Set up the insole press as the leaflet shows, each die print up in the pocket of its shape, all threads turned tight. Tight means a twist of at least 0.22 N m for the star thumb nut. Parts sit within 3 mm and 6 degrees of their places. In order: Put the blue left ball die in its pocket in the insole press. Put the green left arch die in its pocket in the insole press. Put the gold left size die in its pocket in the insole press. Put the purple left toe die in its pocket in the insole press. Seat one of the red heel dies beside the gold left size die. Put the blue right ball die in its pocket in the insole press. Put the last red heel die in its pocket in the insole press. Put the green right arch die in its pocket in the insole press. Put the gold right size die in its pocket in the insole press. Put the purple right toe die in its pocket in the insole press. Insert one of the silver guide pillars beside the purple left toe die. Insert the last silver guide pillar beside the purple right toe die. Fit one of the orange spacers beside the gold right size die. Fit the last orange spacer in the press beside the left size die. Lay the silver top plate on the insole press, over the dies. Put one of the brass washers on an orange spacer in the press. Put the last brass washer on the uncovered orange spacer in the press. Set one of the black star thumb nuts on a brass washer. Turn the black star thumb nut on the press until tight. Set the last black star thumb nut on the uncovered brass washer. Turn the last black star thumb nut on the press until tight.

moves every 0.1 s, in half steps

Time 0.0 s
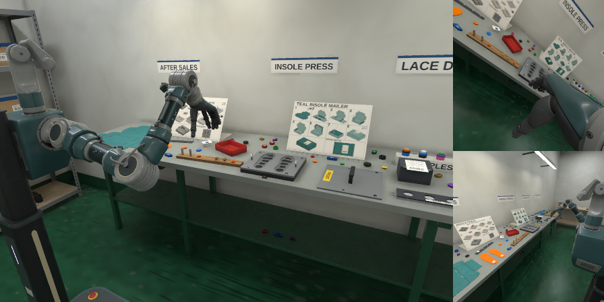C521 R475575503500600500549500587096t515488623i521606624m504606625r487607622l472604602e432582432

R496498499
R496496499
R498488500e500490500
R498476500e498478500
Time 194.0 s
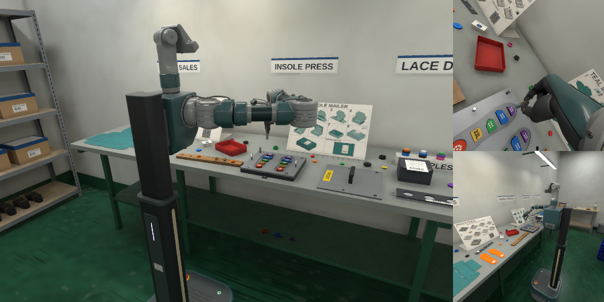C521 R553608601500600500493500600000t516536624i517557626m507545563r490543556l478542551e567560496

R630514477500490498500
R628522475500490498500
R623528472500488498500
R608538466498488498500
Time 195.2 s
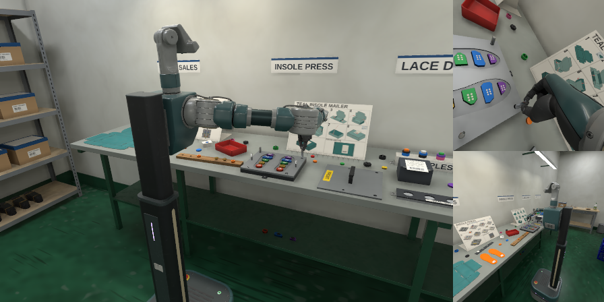C521 R593629589500600500479500598000t516536624i517557626m507545563r490543556l478542551e566567493

hold
hold
R498500502
R497502503
R497504503
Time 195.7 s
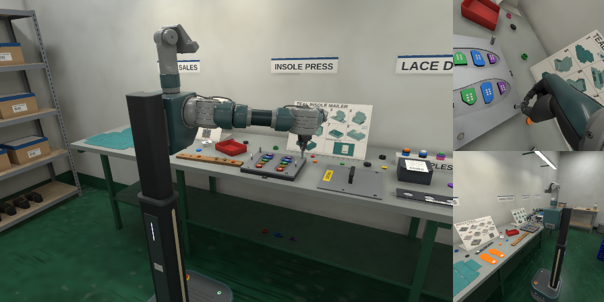C521 R593630590500600500479500598000t516536624i517557626m507545563r490543556l478542551e566567494

R498506502
R496506499
R496506499
R496504499
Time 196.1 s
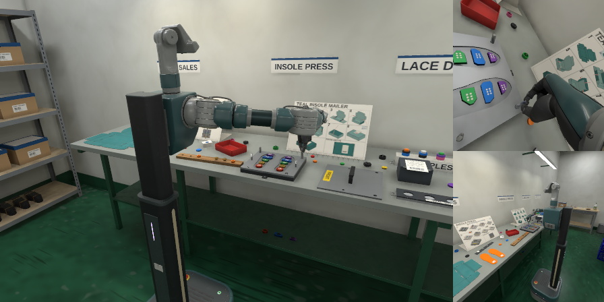C521 R593631590500600500479500598000t516536624i517557626m507545563r490543556l478542551e566567494

R498504500
R498502500
R498504500
R496506499
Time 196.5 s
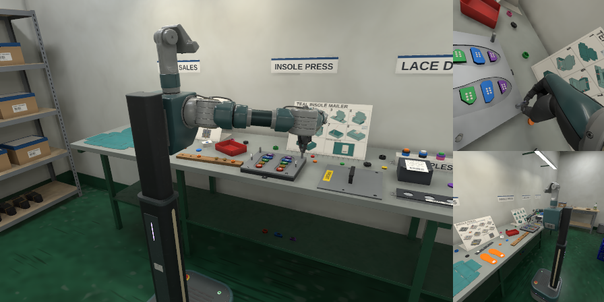C521 R593633590500600500479500598000t516536624i517557626m507545563r490543556l478542551e566568494

R497508497
R498508498
R498508498
R498508500e501496506
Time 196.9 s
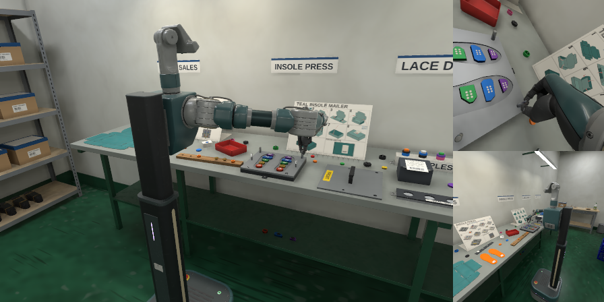C521 R593635590500600500479500598000t516536624i517557626m507545563r490543556l478542551e566569495

R498508498
R498508500
R497510497
hold
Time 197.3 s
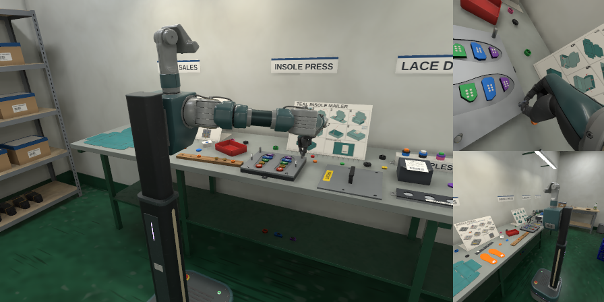C521 R593637590500600500479500598000t516536624i517557626m507545563r490543556l478542551e566568495

Rt503515495i502483493r500501500
hold
hold
hold
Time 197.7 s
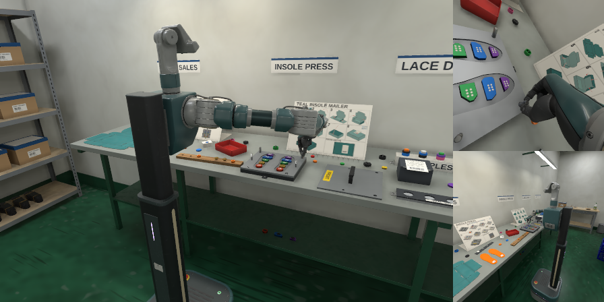C521 R594637590500600500479500598000t518535624i517557625m507545563r490543556l478542551e566568495

hold
R496496499
Rt500515495
hold
hold
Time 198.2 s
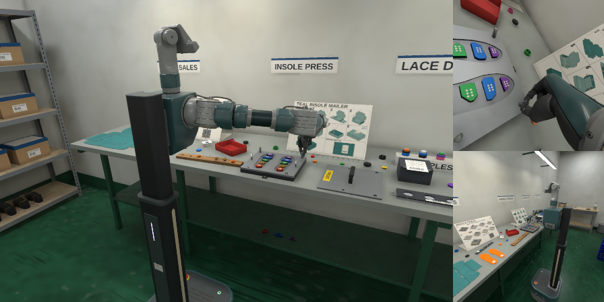C521 R593637590500600500479500598001t517535624i517557625m507545563r490543556l478542551e566568495

R496498499t501508498i501491497
Rt501500500i500499500
Rt500499500i500501500
Rt500499500i500502500
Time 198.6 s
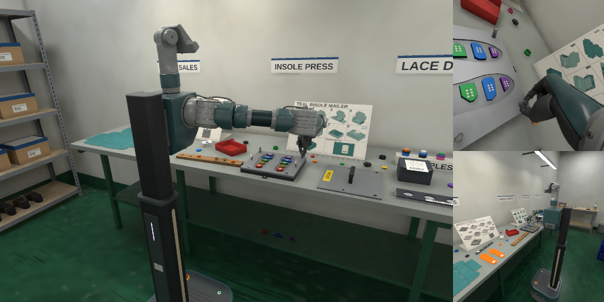C521 R593637590500600500479500598004t518533624i517558626m507545563r490543556l478542551e566568495

Rt500498500i500502500
Rt500498500i500502500
Rt499495500i499506500m500499504r500498503l500499503
Rt499497500r500499503
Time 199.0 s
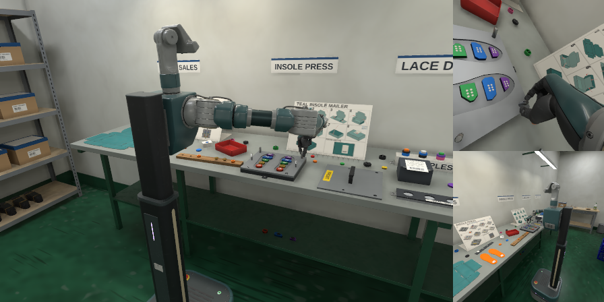C521 R593637590500600500479500598009t517530624i516563626m507544565r490542558l478541553e566568495

Rt498498500m500499508r500498506l501498506
Rm500500505r500500504
R496488499m500501504r500500502l500500503
R496470499m500500502r500500502l500500502
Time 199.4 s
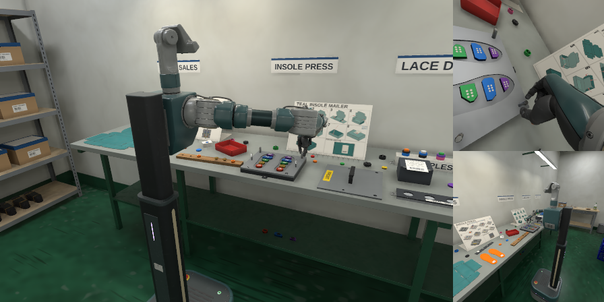C521 R593636590500600500479500598011t515529624i516566626m507544571r490541562l478540557e566568495

R496464499m500500502r500500502
Rm500500502r500500502
R498494498m500500502r500500502l501500501
hold
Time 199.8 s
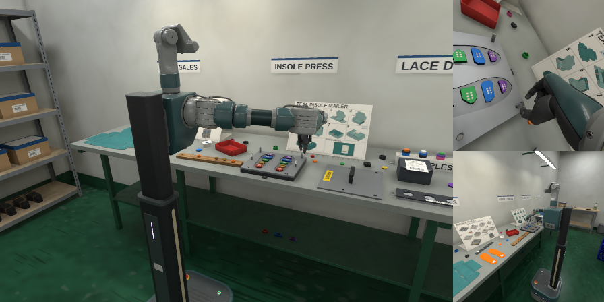C521 R593632590500600500479500598011t515529624i516565626m507544574r490541565l479539559e566567494

Rr500499501
Rt500498500i499502500m499500501
Rt499490502i500512502m499500511
Rt499476502i503525502m498514535
Rt500467499i505528500m498544547
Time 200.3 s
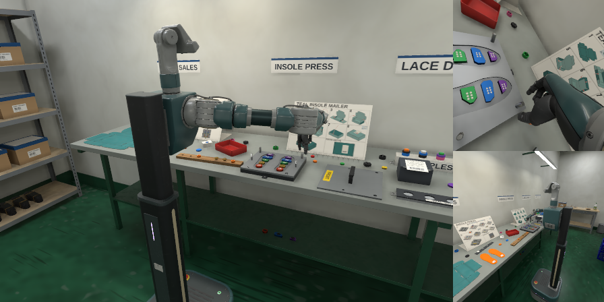C521 R593632590500600500479500598041t514512627i517585628m505549601r490540566l479539559e566567494

Rt501471497i506525497m500557536
Rt501482497i506516497m502546514
Rt500492498m502524501
hold
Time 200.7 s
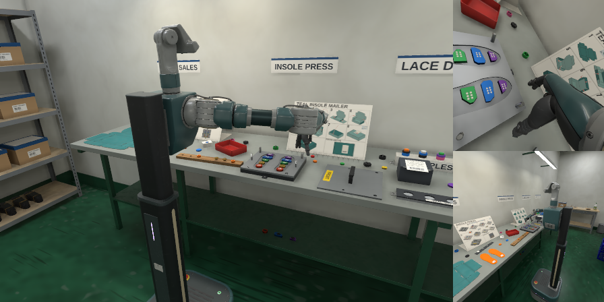C521 R593632590500600500479500598096t515488623i524604625m506605626r490540566l479539559e566567494

hold
hold
R488480497500496500500
R472462496500490500500
R442448495500478500500
